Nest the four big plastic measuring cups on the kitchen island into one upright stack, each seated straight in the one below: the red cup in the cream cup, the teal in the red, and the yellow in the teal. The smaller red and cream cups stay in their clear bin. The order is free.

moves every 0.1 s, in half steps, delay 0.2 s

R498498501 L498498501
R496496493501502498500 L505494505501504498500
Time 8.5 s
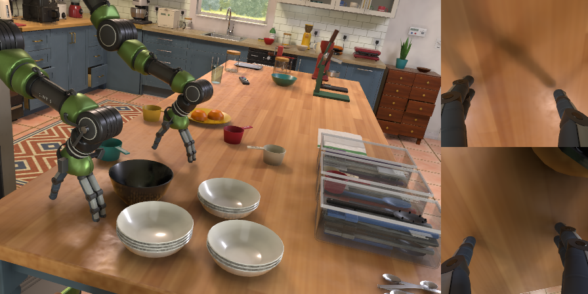C521 R427629462500600500589500455126t500425646i512574647m488574647e370542490 L476629561500600500410500544126t500575645i512426647m488426647e419542589

R494492478499504498500 L516488511502508494500
R489486451499506496500 L535480522503516488500
R485482427498510491500 L555470534505524483500
R485472405497512489500 L571460544506532479500
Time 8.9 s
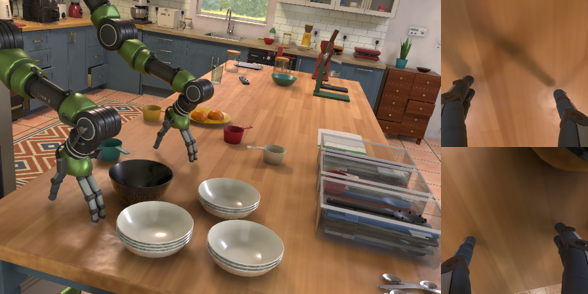C521 R427628460500600500589500454126t500425646i512574647m488574647e370542489 L478628561501600501412501547126t500575645i512426647m488426647e420542589

R489462389495514486500 L585448553507538475500
R499448382492514483500 L589440560509540474500
R510436382491514481500 L590432566511542474500
R522424390489512478500 L584424571513544475500
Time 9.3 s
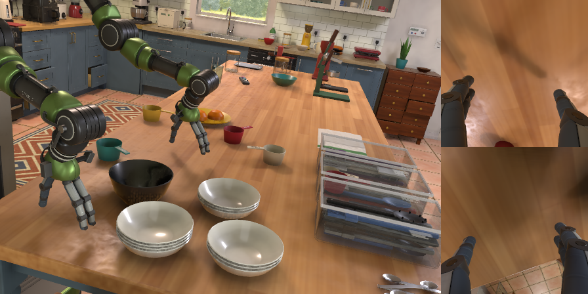C521 R426623442508600498585492448126t500425646i512574647m488574647e368539481 L492621569515599502424510564126t500575645i512426647m488426647e420542591

R533416397486510477500 L577418575513544475500t500499500i500501500m500501500
R542408408484510477500 L567414581516544473500t500491500i500509500m500509500
R547400420482508476500 L560412585516542473500t500488500i500512500m500512500
R550394431482506474500 L552408591516542473500t500489500i500511500m500511500
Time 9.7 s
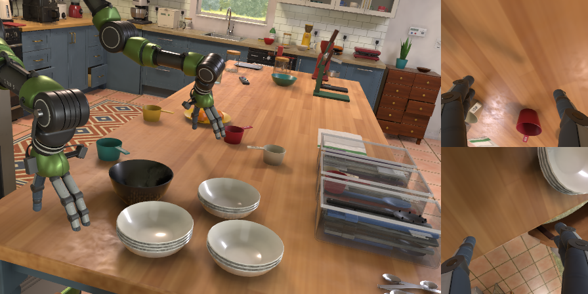C521 R430613426518598492581481444126t500425646i512574647m488574647e368536475 L504610579527596503440514579126t500574646i512427647m488427647e420544595

R554388440480504474500 L545406593516542473500t500497501i500502501m500502501
R554384448478504473500 L535406597516542473500t500487502i500510502m500510502
R553382457478504473500 L529406597518542474500t500497500i500502500m500502500
R553378465478504473500 L525404598518542474500t500488501i500510501m500510501
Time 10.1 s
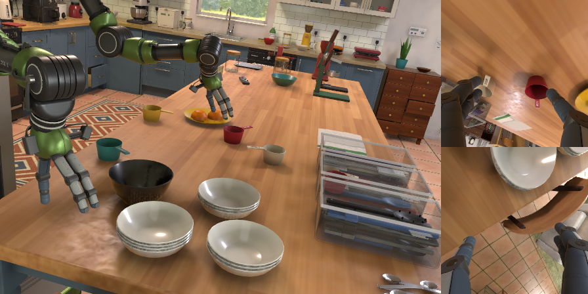C521 R440594413532593480574462444126t500425646i512574647m488574647e369532471 L514594595543590502466514593104t500561647i512439648m488439648e413551602

R554376471476504473500 L522402600518542474500t500504498i500498498m500498498
R553376475476502473500 L517406596518540474500t500495500i500503500m500503500
R551374479476502473500 L513412589517536476500t500506499i500495499m500495499
R548380482476502473500 L511426574517530478500t500505499
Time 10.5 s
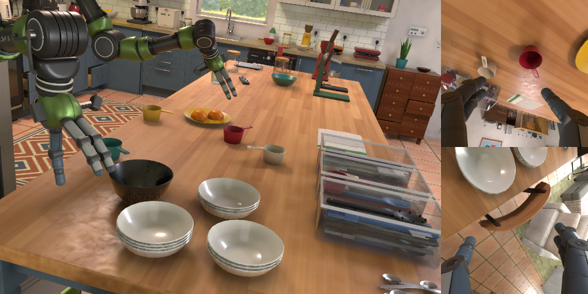C521 R449575408544584468566445449126t500425646i512574647m488574647e370531471 L519579610555583498490509599094t500556646i512444647m488444647e408556609

R543388487478502475500 L507440558513524483500
R536408491481502478500 L504460538510516488500
R527426493486502484500
R516450494491500487500
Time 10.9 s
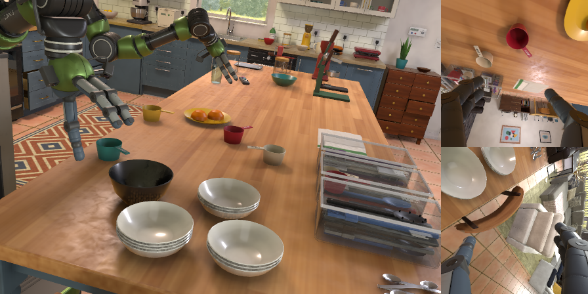C521 R457556405555572458557431456126t500425646i512574647m488574647e371529472 L521568621563578496506501600102t500560646i512441647m488441647e405558614

hold
hold
hold
R498498501
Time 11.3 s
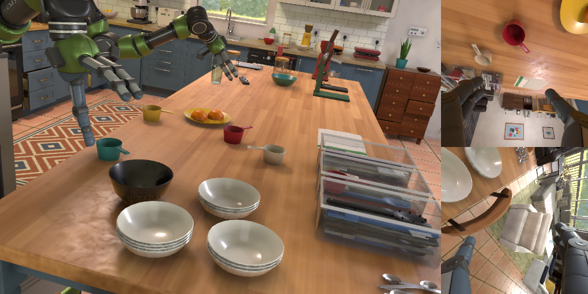C521 R460550404558568455553426458126t500425646i512574647m488574647e372529472 L521567621564577495507500600103t500560646i512441647m488441647e404558614

hold
hold
L498498501
R495498503 L496498501
R495496503 L496496501
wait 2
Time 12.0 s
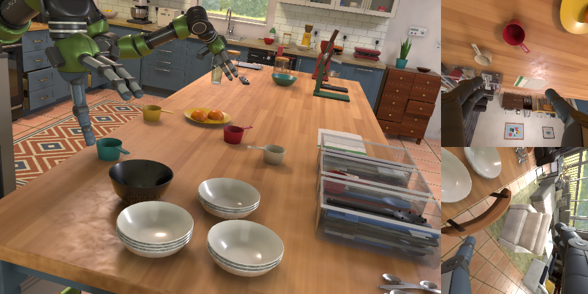C521 R460550404559568455553426458126t500425646i512574647m488574647e372529472 L521567621564577496507500600103t500560646i512441647m488441647e404558614

hold
R496500501 L498500501
R498506501e504502499 L498506501e502506499
R498518501e504516499 L498518501e502518499
R498534501e504532499 L498534501e502536499
R498550501e502546499 L498550501e502548499
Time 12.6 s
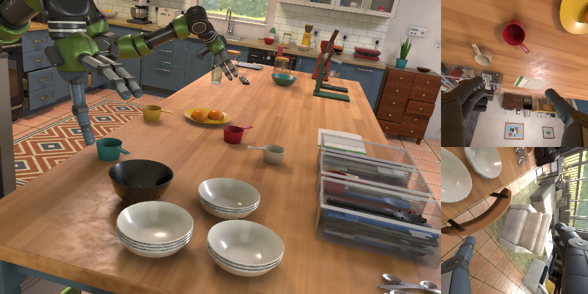C521 R460550404559568455553426458126t500425646i512574647m488574647e372530472 L521567621564577496507500600103t500560646i512441647m488441647e404559614

R498564499e502554501 L498564501e500556500
R498568499e502556501 L498566499e498558499
R496564501e502556501 L498564499e501558498
R496556501e502554501 L498558499e502556499
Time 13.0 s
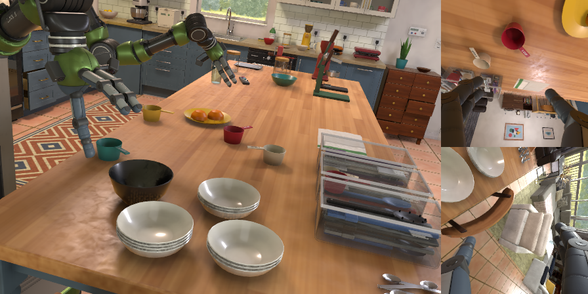C521 R460559404559568455553426458126t500425646i512574647m488574647e372538472 L521576622564577495507500600103t500560646i512441647m488441647e404567614

R496554501e502552499 L496556501e502556499
R498554501e504552499 L496554501e502554499
R498554501e504552499 L498554501e502554499
R498556501e504552499 L498556501e502554499
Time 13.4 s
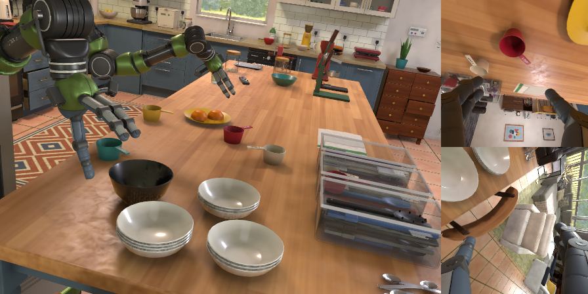C521 R460567404559568455553426458126t500425646i512574647m488574647e372545472 L521585621564577496507500600103t500560646i512441647m488441647e404574614

R498552501e504550499 L498554501e504554499
R498552501e504550499 L498552501e504554499
R498552501e504550499 L498552501e504554499
R498552501e504550499 L498550501e504554499
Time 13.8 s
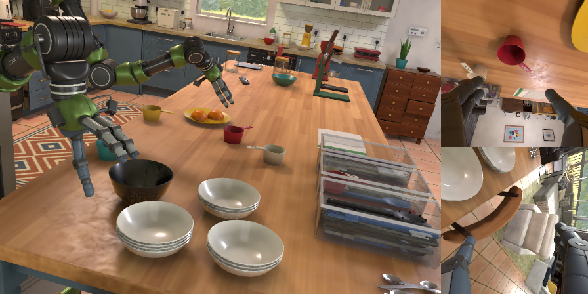C521 R460578404559568455553426458126t500425646i512574647m488574647e372556472 L521595622564577496507500600103t500560646i512441647m488441647e404586614

R498546501e505548497 L498544499e507552498
R498532501e505538497 L498532499e507544498
hold
hold
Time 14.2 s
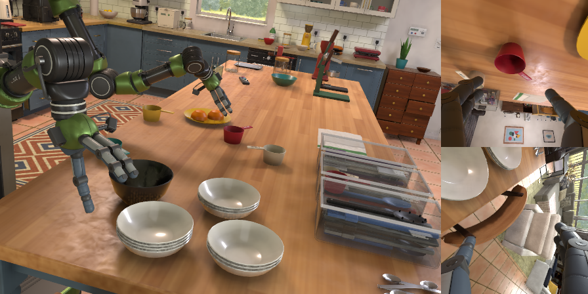C521 R460586404559568455553426458126t500425646i512574647m488574647e372565472 L521603622564577496507500600103t500560646i512441647m488441647e404594614

R496500501 L498500501
hold
hold
hold
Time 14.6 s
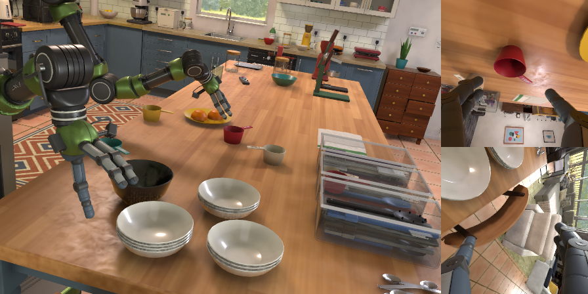C521 R460587404559568455553426458126t500425646i512574647m488574647e372566472 L521604621564577496507500600103t500560646i512441647m488441647e404596614

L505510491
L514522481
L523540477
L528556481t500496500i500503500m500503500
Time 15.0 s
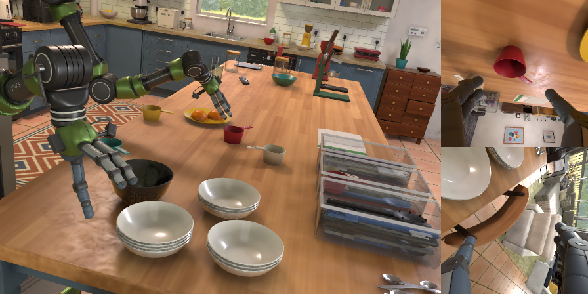C521 R459587404559568455553426458126t500425646i512574647m488574647e372566472 L521606620564577496507500600103t500560646i512441647m488441647e405595614

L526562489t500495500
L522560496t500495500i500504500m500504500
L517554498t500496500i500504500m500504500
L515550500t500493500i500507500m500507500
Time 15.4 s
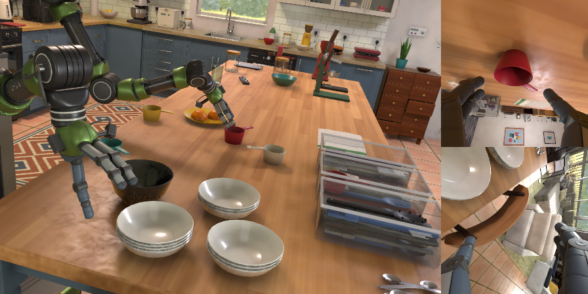C521 R460587404559568455553426458126t500425646i512574647m488574647e372566472 L526615618564577496507500600095t500556646i512443647m488443647e406595613

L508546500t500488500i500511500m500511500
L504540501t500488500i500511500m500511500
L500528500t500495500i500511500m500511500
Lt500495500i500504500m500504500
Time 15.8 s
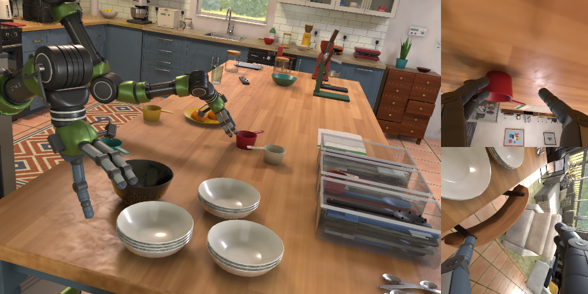C521 R459587404559568455553426458126t500425646i512574647m488574647e372566472 L528623618564577495507500600074t500545646i512454647m488454647e406594613

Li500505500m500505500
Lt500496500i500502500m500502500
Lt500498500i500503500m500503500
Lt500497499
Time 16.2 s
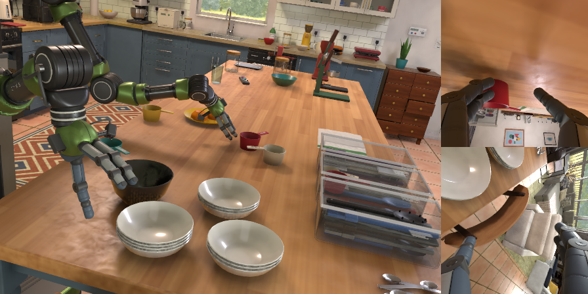C521 R459587404559568455553426458126t500425646i512574647m488574647e372566472 L528625618564577495507500600062t500540646i512460647m488460647e406595613

L497492497501500498500t500509500i500492500m500492500
L497484489t500518500i500483499m500483499
L499466475499502496500t500520500i500481499m500481499
L503448459500502494500
L514434448499502489500
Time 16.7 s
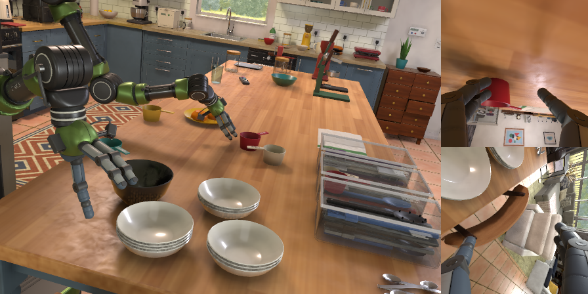C521 R459587404559568455553426458126t500425646i512574647m488574647e372566472 L528623616565576496507500600090t500554646i512447647m488447647e406595612

L528428445499500489500i500497500m500497500
L536442454499498489500t500501500
L539466465500498492500
L528490481500498494500
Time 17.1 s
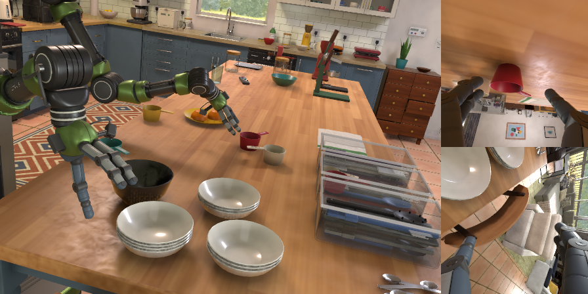C521 R459587404559568455553426458126t500425646i512574647m488574647e372566472 L532612608569572495507500600103t500560645i512440646m488440646e409592609

L517500490
R498498501
hold
hold
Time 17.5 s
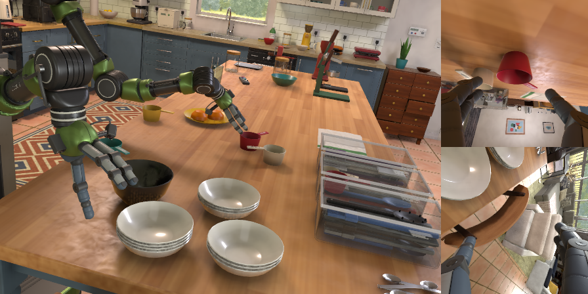C521 R460587404559568455553426458126t500425646i512574647m488574647e372566472 L536611605571571495506500600103t500560645i512440646m488440646e412590608

L506510500
L516524500t500495500i500505500m500505500
L527538501i500506500m500506500
L531548500t500495500i500506500m500506500
L531548500500502500500t500497500i500503500m500503500
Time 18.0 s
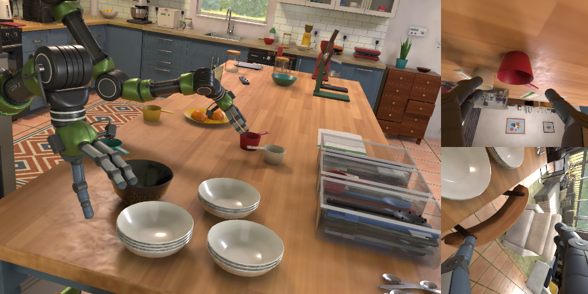C521 R459587404559568455553426458126t500425646i512574647m488574647e372566472 L538614605571571495507500600098t500558645i512443646m488443646e414589607

L527546499t500494501i500504501m500504501
L518540501t500493500i500508500m500508500
L510534501t500488500i500512500m500512500
L502524501t500489500i500512500m500512500
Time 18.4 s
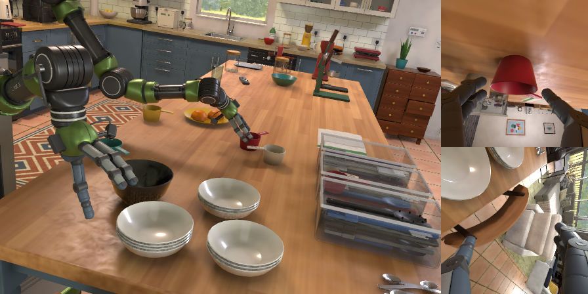C521 R460587404559568455553426458126t500425646i512574647m488574647e372566472 L543621605571571495507500600087t500552646i512448647m488448647e417586607

Lt500497500i500502500m500502500
Lt500497500i500501500m500502500
Li500499500
Lt500494500i500503500m500505500
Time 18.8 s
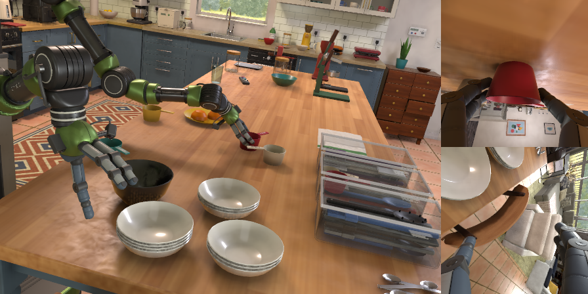C521 R459587404559568455553426458126t500425646i512574647m488574647e372566472 L544625605571571495507500600072t500545646i512457647m488455647e418586607

hold
L498492501i500504500m500506500
L498478501
L503460497500504500500
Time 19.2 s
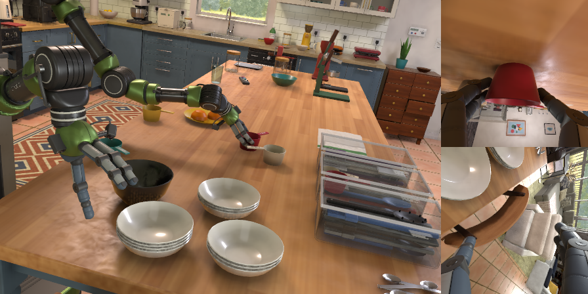C521 R460587404559568455553426458126t500425646i512574647m488574647e372566472 L544625605571571495507500600071t500544646i512457647m488455647e418586607

L510438488500510500500
L524424471500520500500
L538418452500530500500
L551422435500540500500
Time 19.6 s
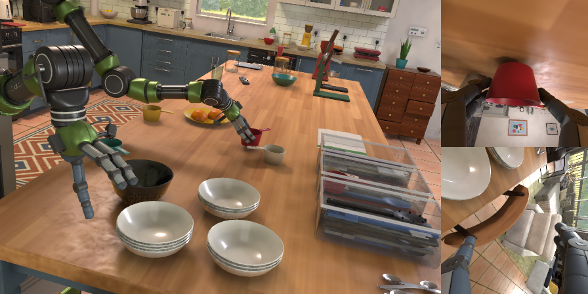C521 R460587404559568455553426458126t500425646i512574647m488574647e372566472 L545618603570571492512500599071t500544646i512457647m488456647e419585607

L557436422500544500500
L558452417501546498500
L556470416499546498500
L548486424496540493500
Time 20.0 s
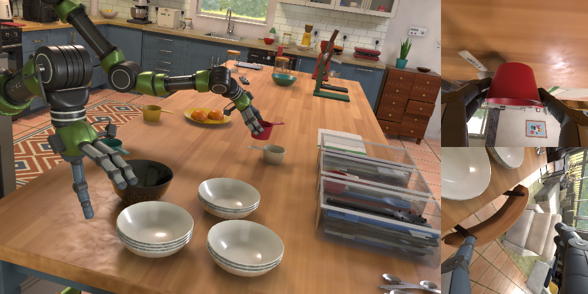C521 R460587404559568455553426458126t500425646i512574647m488574647e372566472 L554607592566571476534500594071t500544646i512457647m488456647e427578605

L537496440492534485500
L524500457489524480500
L515500475487516480500
L506502485490510485500
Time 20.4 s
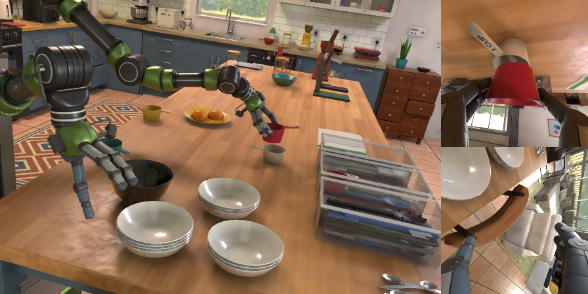C521 R460587404559568455553426458126t500425646i512574647m488574647e372566472 L562606580564566461552500586071t500544646i512457647m488456647e431572604

L502506494
L499508498
L498508499
L498506501
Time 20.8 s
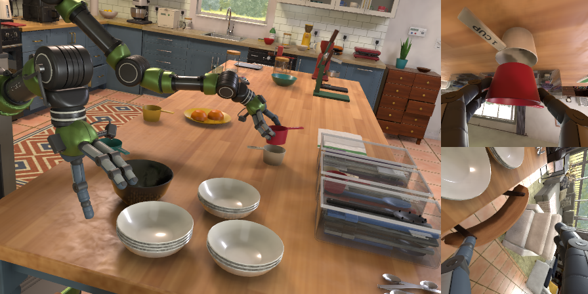C521 R459587404559568455553426458126t500425646i512574647m488574647e372566472 L563607578566560456555500583071t500544646i512457647m488456647e431573605

L498504501
hold
hold
hold
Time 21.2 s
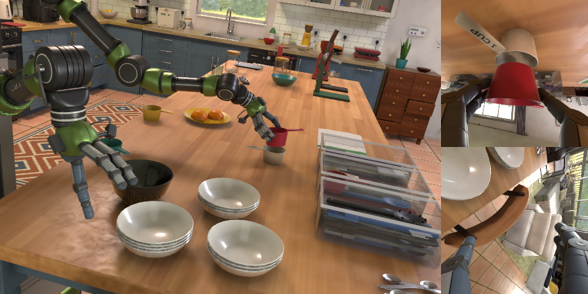C521 R460587404559568455553426458126t500425646i512574647m488574647e372566472 L563608578566560456556500583071t500544646i512457647m488456647e431573605

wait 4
L496496501
hold
hold
hold
L498504501
L497510503501500498500
L497516503
L495518503
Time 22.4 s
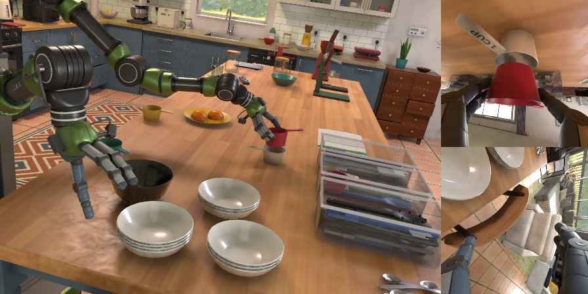C521 R460587404559568455553426458126t500425646i512574647m488574647e372566472 L563609578566560456555500583071t500544646i512457647m488456647e431574605

L495516503
L493512502502500501500
L495508503505500505500
L498506499509500513500
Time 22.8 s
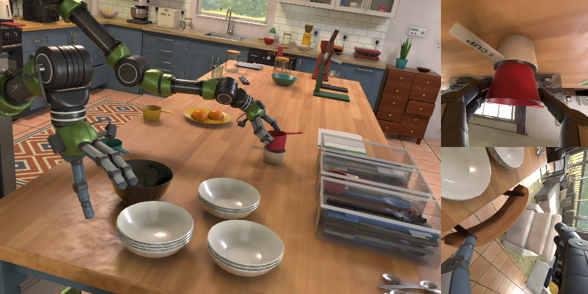C521 R460587404559568455553426458126t500425646i512574647m488574647e372566472 L563612579567560456555499583071t500544646i512457647m488456647e430574605

L503504497512500518500
L503504497513500520500
L501506496
L498508499506500508500
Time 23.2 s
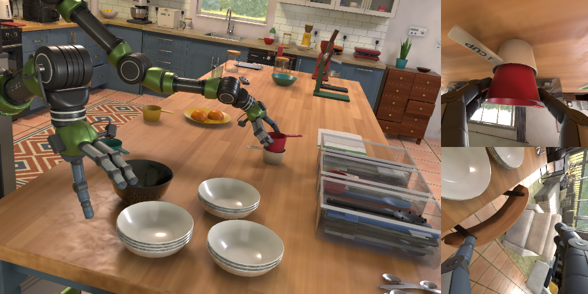C521 R460587404559568455553426458126t500425646i512574647m488574647e372566472 L563613578562567459556499583071t500544646i512457647m488456647e434569604

L498510499
L496510501
L496508501
L496508501t500496500i500502500m500504500
